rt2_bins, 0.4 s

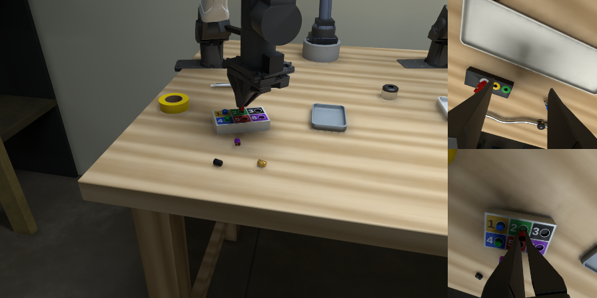R 389 -224 44, 0 0 -100, -56 83 0, 9. L 399 296 112, 7 -5 -100, 2 100 -5, 75. Camera 1003 -233 331, -84 -4 -54, -3 100 -1

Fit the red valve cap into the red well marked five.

0 145 131 127 129 128 127 233 128 128 128 128 128 128 0
